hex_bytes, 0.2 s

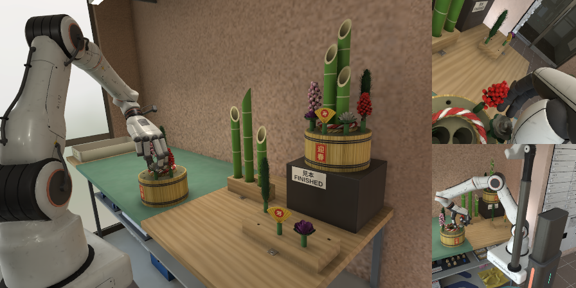R -255 292 944, -1 100 -3, 68 -2 -74, 60, tips 21 26 176, 34 107 178, 9 107 178, -14 57 93, -31 57 81. Base. Camera 461, -2 23 97, 100 7 0

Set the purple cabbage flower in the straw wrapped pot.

7F080C6D8800800800901800800800800800800800800800800800800800800800800800800
